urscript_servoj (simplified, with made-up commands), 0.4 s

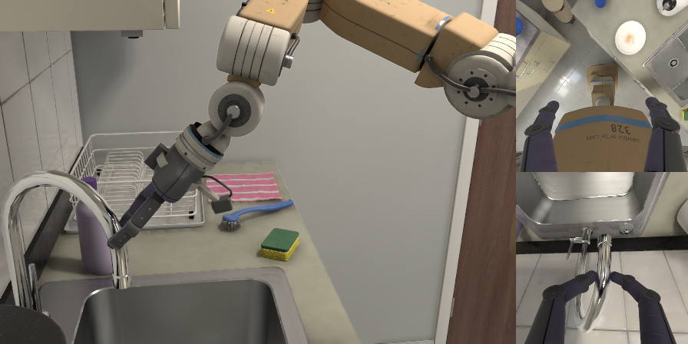R joints -11 115 -4 116 -58 -27 81, 373 -631 284, 44 -52 -73, 78 63 1, 17, tips 0 -15 145, 0 19 146. L joints 151 -13 -133 57 70 103 27, 284 -4 543, 0 0 -100, 0 -100 0, 126, tips 0 75 146, 0 -74 147. Torso joints 681. Camera 783 -84 621, -74 -57 -35, -61 79 0
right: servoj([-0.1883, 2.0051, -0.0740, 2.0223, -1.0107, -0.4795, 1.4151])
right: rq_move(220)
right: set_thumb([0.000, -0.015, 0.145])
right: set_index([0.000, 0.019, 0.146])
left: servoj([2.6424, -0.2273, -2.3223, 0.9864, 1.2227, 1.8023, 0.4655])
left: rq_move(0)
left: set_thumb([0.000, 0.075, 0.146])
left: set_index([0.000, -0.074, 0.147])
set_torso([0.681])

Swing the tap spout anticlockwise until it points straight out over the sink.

right: servoj([0.4004, 2.1011, -0.8945, 2.1182, -0.4470, -0.4388, 0.8511])
right: rq_move(250)
right: set_thumb([0.000, -0.004, 0.141])
right: set_index([0.000, -0.002, 0.138])
left: servoj([2.6346, -0.2289, -2.3191, 0.9763, 1.2126, 1.8103, 0.4568])
